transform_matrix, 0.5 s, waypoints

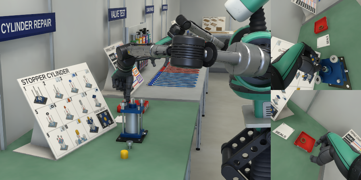R 444 -291 231, 0 0 -100, 100 -1 0, 22, tips 15 22 124, 15 73 126, 7 44 74, -10 40 66, -21 39 59. L 522 70 152, -1 1 -100, -39 92 1, 17, tips 15 -25 125, 15 -69 126, 7 -44 67, -10 -42 60, -22 -40 54. Base. Camera 178 1563 525, 20 -96 -22, -98 -20 0
right matrix: 0.011 1.000 -0.003 0.444 1.000 -0.011 0.004 -0.291 0.004 -0.003 -1.000 0.231; gripper: 0.022; thumb: 0.015 0.022 0.124; index: 0.015 0.073 0.126; middle: 0.007 0.044 0.074; ring: -0.010 0.040 0.066; little: -0.021 0.039 0.059
left matrix: -0.920 -0.393 -0.007 0.522 -0.393 0.920 0.011 0.070 0.002 0.013 -1.000 0.152; gripper: 0.017; thumb: 0.015 -0.025 0.125; index: 0.015 -0.069 0.126; middle: 0.007 -0.044 0.067; ring: -0.010 -0.042 0.060; little: -0.022 -0.040 0.054
base: 0.000 0.000 0.000

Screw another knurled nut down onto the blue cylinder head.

right matrix: 0.011 1.000 -0.003 0.444 1.000 -0.011 0.003 -0.291 0.003 -0.003 -1.000 0.231; thumb: 0.015 0.021 0.124; index: 0.015 0.072 0.126; middle: 0.006 0.044 0.074; ring: -0.010 0.041 0.065; little: -0.021 0.040 0.058
left matrix: -0.340 -0.940 -0.002 0.522 -0.940 0.340 -0.002 0.070 0.002 0.002 -1.000 0.151; middle: 0.007 -0.045 0.072; ring: -0.010 -0.041 0.065; little: -0.021 -0.039 0.059
